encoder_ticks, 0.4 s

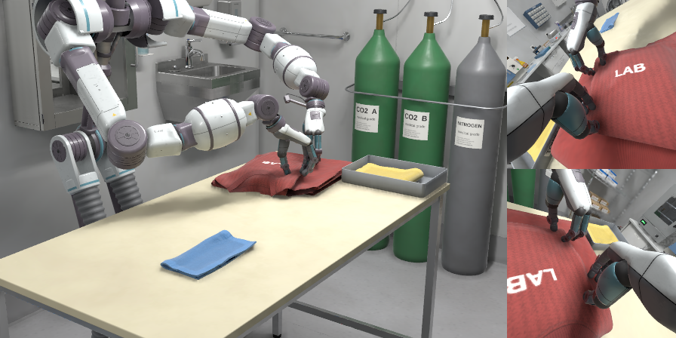R joints 61 13 -62 93 36 -66 15, 661 194 67, 1 1 -100, 65 76 1, 32, tips 21 32 153, 30 84 155, 6 85 154. L joints 68 72 -75 102 94 -37 -32, 617 367 65, 1 -1 -100, -64 77 -1, 26, tips 22 -35 153, 30 -82 154, 6 -81 154. Torso joints 526. Base. Camera 1875 -1728 764, -56 78 -29, 81 58 0
2741,2196,1339,3105,2462,1295,2216,32,21,32,153,30,84,155,6,85,154,2821,2870,1194,3209,3121,1626,1685,26,22,-35,153,30,-82,154,6,-81,154,526,0,0,2048

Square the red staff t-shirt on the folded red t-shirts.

2736,2201,1338,3116,2457,1293,2220,32,20,32,153,29,84,155,6,85,154,2816,2876,1193,3221,3112,1633,1693,26,21,-35,153,30,-82,154,6,-81,154,526,0,0,2048
